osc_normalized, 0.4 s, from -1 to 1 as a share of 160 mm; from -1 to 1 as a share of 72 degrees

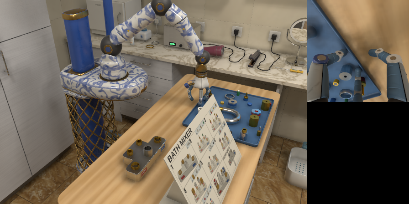R 500 166 21, -1 0 -100, -51 86 0, 60, tips 0 -38 147, 33 19 146, -33 19 146. Base. Camera 959 -1096 810, -44 74 -52, 86 50 -2

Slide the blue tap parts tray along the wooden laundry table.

[-0.119, 0.000, 0.001, 0.000, 0.000, 0.000, 0.15, 0.000, 0.000, 0.000, 0.000, 0.000, 0.000, 0.000, 0.000, 0.000, 0.000, 0.000, 0.000]
